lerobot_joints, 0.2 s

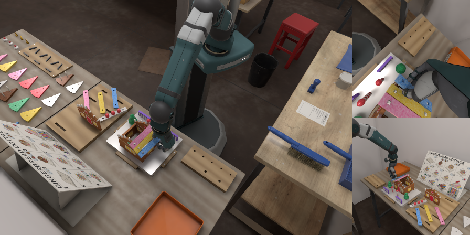R joints 59 46 84 52 -77, 314 -472 109, -58 -17 -79, 75 27 -61, 18, tips 15 30 124, 21 62 125, 4 63 125. Torso joints 632. Base. Camera 766 -730 941, -49 37 -79, 53 85 7
{"j1.pos": 58.5, "j2.pos": 46.0, "j3.pos": 84.3, "j4.pos": 51.5, "j5.pos": -77.2, "grip.pos": 18, "thumb_x.pos": 15.3, "thumb_y.pos": 29.8, "thumb_z.pos": 123.9, "index_x.pos": 21.5, "index_y.pos": 62.2, "index_z.pos": 125.2, "middle_x.pos": 3.7, "middle_y.pos": 62.7, "middle_z.pos": 125.0, "t1.pos": 631.9, "forward.pos": 0.0, "left.pos": 0.0, "turn_left.pos": 0.0}

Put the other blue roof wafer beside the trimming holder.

{"j1.pos": 58.3, "j2.pos": 44.4, "j3.pos": 86.5, "j4.pos": 49.2, "j5.pos": -78.6, "grip.pos": 3, "thumb_x.pos": 17.1, "thumb_y.pos": 45.4, "thumb_z.pos": 119.5, "index_x.pos": 20.8, "index_y.pos": 52.0, "index_z.pos": 122.0, "middle_x.pos": 4.0, "middle_y.pos": 57.7, "middle_z.pos": 123.1, "t1.pos": 631.9, "forward.pos": -0.1, "left.pos": 0.0, "turn_left.pos": 0.0}
